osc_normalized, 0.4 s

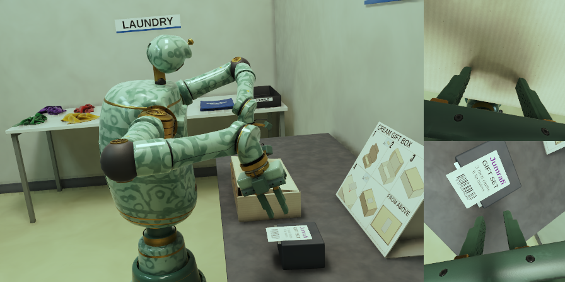R 378 -453 171, 36 0 -93, 90 -26 35, 29. L 347 18 137, -1 0 -100, 1 -100 0, 70. Base. Camera 234 -1405 638, -1 96 -27, 100 -2 -8

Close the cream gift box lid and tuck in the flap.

[0.000, 0.000, 0.000, 0.000, 0.000, 0.000, 0.48, 0.001, 0.000, -0.026, 0.000, 0.000, 0.000, -0.26, 0.000, 0.000, 0.000]
